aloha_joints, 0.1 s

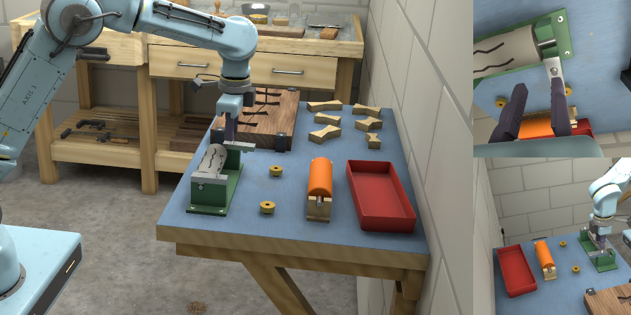R joints -32 27 0 81 -24 85 11, 516 288 104, -1 1 -100, 6 100 1, 31. Torso joints 370. Camera 683 -867 571, -12 90 -42, 99 15 3
[-0.557, 0.478, 0.003, 1.419, -0.418, 1.482, 0.191, 0.43, 0.370]

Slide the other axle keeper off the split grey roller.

[-0.481, 0.415, -0.001, 1.514, -0.401, 1.442, 0.102, 0.43, 0.370]
